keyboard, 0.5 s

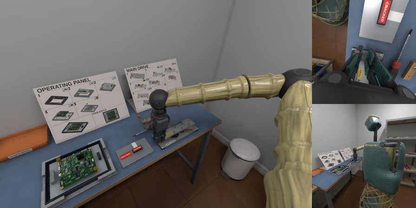R 15 551 479, 0 100 0, -45 0 89, 15. Base. Head -20 35. Camera 605, 0 58 81, 100 0 0

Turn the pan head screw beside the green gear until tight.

> d1 f1 s2 q9 x15
